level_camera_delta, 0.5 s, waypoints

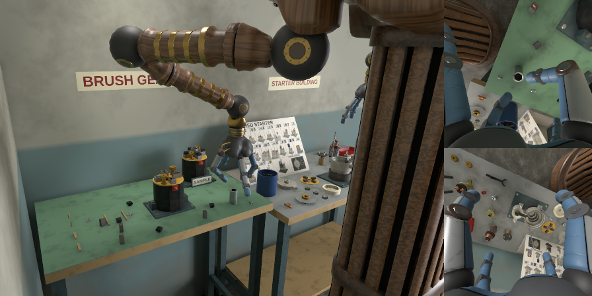R 701 313 1469, 0 100 0, -99 0 -16, 195, tips 0 -110 179, 109 0 179, 0 109 179, -109 0 179. L 61 477 1079, 0 100 0, -96 0 -26, 47, tips 0 35 166, 146 0 158, 0 -32 163, -146 0 157. Base. Camera 1373, 1 31 95, 100 -3 0

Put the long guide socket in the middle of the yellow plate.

R500500500500500500500t500500500i500500500m500500500r500500500 L500507501500500500494t500496497i500500500m500504498r500500500 B500500500
